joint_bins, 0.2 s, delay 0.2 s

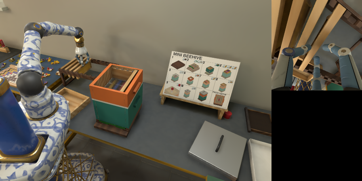R joints -18 62 -51 72 51 68 76, 636 -75 189, 3 4 -100, -38 -92 -5, 35, tips 0 -25 147, 22 13 146, -22 13 146. Torso joints 585. Base. Camera -601 -478 884, 78 -1 -62, -1 -100 0

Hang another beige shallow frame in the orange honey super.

128 129 128 128 128 128 128 41 128 128 128 126 127 128 130 127 128 128 128 128 128
